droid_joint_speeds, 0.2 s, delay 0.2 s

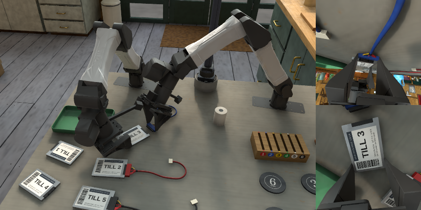R joints 3 41 77 73 81 39, 416 -227 13, -20 15 -97, 60 80 0, 69. L joints 64 36 87 22 107 23, 318 -150 14, 51 -36 -78, 58 81 0, 45. Camera 1034 53 687, -76 -20 -62, -25 97 0

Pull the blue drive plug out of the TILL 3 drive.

[-0.03, 0.01, -0.01, -0.01, -0.08, 0.01, 0.00, 0.02, -0.01, 0.00, 0.02, 0.01, 0.00, 0.54]
